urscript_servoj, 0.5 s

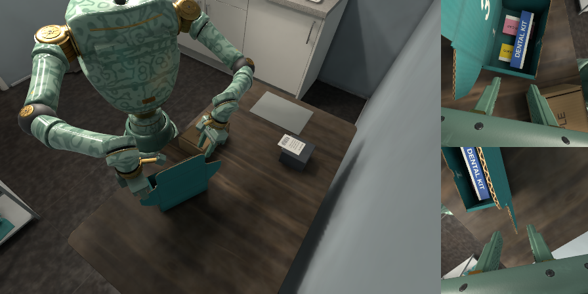R joints 88 27 -75 69 119 -117 -10, 595 -182 219, 0 5 -100, 100 0 0, 40. L joints 66 29 -59 93 107 -101 -4, 513 81 166, 1 -40 -92, -100 -1 -1, 44. Torso joints 314. Base. Camera 1039 -197 945, -51 34 -79, 51 86 4
servoj([1.5350, 0.4688, -1.3047, 1.2095, 2.0769, -2.0357, -0.1777]) # right
rq_move(163) # right
servoj([1.1436, 0.5136, -1.0317, 1.6262, 1.8692, -1.7710, -0.0757]) # left
rq_move(153) # left
set_torso([0.314])
set_base([0.000, 0.000, 0.0000])

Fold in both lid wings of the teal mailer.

servoj([1.5349, 0.4700, -1.3038, 1.2127, 2.0717, -2.0323, -0.1767]) # right
servoj([1.1289, 0.5368, -0.8027, 1.2386, 2.1316, -1.7335, -0.5651]) # left
rq_move(162) # left
set_base([0.000, 0.000, 0.0001])
